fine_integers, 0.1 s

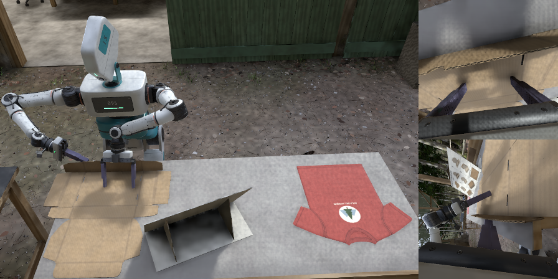R 373 -131 862, 27 90 -35, -10 -33 -94, 0. L 504 51 820, 51 -4 -86, 8 100 0, 128. Base. Camera 1574 483 2045, -75 1 -66, 3 100 -2
37339,-13105,86230,-19104,2852,-1941,0,50378,5122,82041,1080,26036,-332,12800,0,0,0

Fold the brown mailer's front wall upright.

37340,-13037,86224,-19040,2864,-1992,0,50159,5105,81659,1186,26152,-321,12800,8,1,2
